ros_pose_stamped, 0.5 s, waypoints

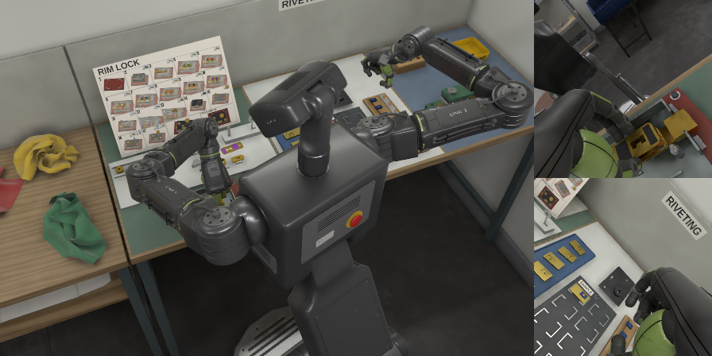R 298 -488 1098, 0 1 -100, 100 -1 0, 22, tips 16 21 107, 16 73 108, 6 43 74, -10 40 66, -22 39 60. L 386 57 865, -1 6 -100, 95 -30 -3, 25, tips 16 -23 125, 24 -64 125, 6 -63 125, -10 -43 56, -22 -41 51. Base. Camera -542 517 2169, 53 -38 -76, -60 -80 -2
right_pose: {position: {x: 0.2983, y: -0.4877, z: 1.0983}, orientation: {x: -0.710, y: -0.704, z: -0.004, w: 0.002}}
right_gripper: {position: 0.0222}
right_thumb: {thumb_x: 0.0164, thumb_y: 0.0211, thumb_z: 0.1066}
right_index: {index_x: 0.0164, index_y: 0.0732, index_z: 0.1081}
right_middle: {middle_x: 0.0063, middle_y: 0.0434, middle_z: 0.0744}
right_ring: {ring_x: -0.0100, ring_y: 0.0399, ring_z: 0.0660}
right_little: {little_x: -0.0216, little_y: 0.0388, little_z: 0.0597}
left_pose: {position: {x: 0.3863, y: 0.0568, z: 0.8647}, orientation: {x: -0.806, y: -0.591, z: -0.014, w: 0.028}}
left_gripper: {position: 0.0248}
left_thumb: {thumb_x: 0.0162, thumb_y: -0.0234, thumb_z: 0.1247}
left_index: {index_x: 0.0242, index_y: -0.0635, index_z: 0.1254}
left_middle: {middle_x: 0.0061, middle_y: -0.0629, middle_z: 0.1247}
left_ring: {ring_x: -0.0100, ring_y: -0.0427, ring_z: 0.0560}
left_little: {little_x: -0.0216, little_y: -0.0415, little_z: 0.0507}
base: {forward: 0.0000, left: 0.0000, turn_left: 0.000}

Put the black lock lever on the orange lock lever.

right_pose: {position: {x: 0.2983, y: -0.4880, z: 1.0982}, orientation: {x: -0.710, y: -0.704, z: -0.004, w: 0.002}}
right_gripper: {position: 0.0227}
right_thumb: {thumb_x: 0.0170, thumb_y: 0.0205, thumb_z: 0.1065}
right_index: {index_x: 0.0171, index_y: 0.0740, index_z: 0.1081}
right_middle: {middle_x: 0.0063, middle_y: 0.0439, middle_z: 0.0739}
right_ring: {ring_x: -0.0101, ring_y: 0.0399, ring_z: 0.0661}
right_little: {little_x: -0.0212, little_y: 0.0389, little_z: 0.0594}
left_pose: {position: {x: 0.3869, y: 0.0571, z: 0.8601}, orientation: {x: -0.806, y: -0.591, z: -0.007, w: 0.023}}
left_gripper: {position: 0.0107}
left_thumb: {thumb_x: 0.0162, thumb_y: -0.0424, thumb_z: 0.1197}
left_index: {index_x: 0.0226, index_y: -0.0551, index_z: 0.1232}
left_middle: {middle_x: 0.0061, middle_y: -0.0559, middle_z: 0.1217}
left_ring: {ring_x: -0.0103, ring_y: -0.0425, ring_z: 0.0561}
left_little: {little_x: -0.0212, little_y: -0.0415, little_z: 0.0507}
base: {forward: -0.0003, left: 0.0003, turn_left: 0.000}
